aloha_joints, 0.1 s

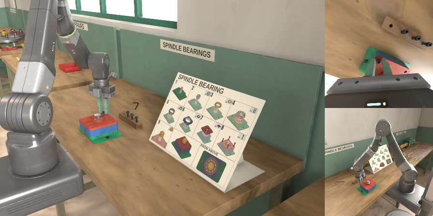R joints -45 40 98 0 42 14, 416 265 72, -1 0 -100, 52 -86 0, 19. Torso joints 536. Base. Camera -71 -929 576, 52 77 -37, 83 -56 -2
[-0.785, 0.696, 1.718, 0.006, 0.734, 0.236, 0.18, 0.536, 0.000, 0.000, 0.000]

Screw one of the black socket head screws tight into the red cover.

[-0.788, 0.693, 1.723, 0.001, 0.725, -0.273, 0.18, 0.536, 0.000, 0.000, 0.000]
